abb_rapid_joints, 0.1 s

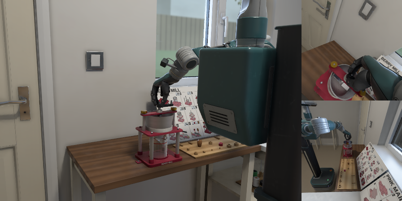R joints 110 40 -105 124 64 -65 83, 491 -3 245, 2 10 -99, 98 21 4, 16, tips 15 31 125, 24 61 125, 6 62 125, -10 43 56, -22 42 51. Torso joints 674. Base. Camera -410 549 445, 86 -49 -18, -49 -87 2
MoveAbsJ [110.4,39.5,-104.9,124.1,63.5,-65.0,83.0], vmax, fine, tool0;
g_MoveTo 15.6;
Set_thumb [15.5,31.1,124.6];
Set_index [24.1,61.3,124.7];
Set_middle [5.9,62.2,125.0];
Set_ring [-9.8,42.7,55.6];
Set_little [-21.7,41.7,50.5];
Set_torso [673.9];
Set_base [0.0,0.0,0.0];

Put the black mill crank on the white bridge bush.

MoveAbsJ [110.4,39.5,-104.9,124.1,63.6,-65.1,83.0], vmax, fine, tool0;
g_MoveTo 17.4;
Set_thumb [15.5,29.6,124.6];
Set_index [24.0,62.8,124.8];
Set_middle [5.9,63.7,124.9];
Set_ring [-10.0,42.6,56.1];
Set_little [-20.9,40.9,51.1];
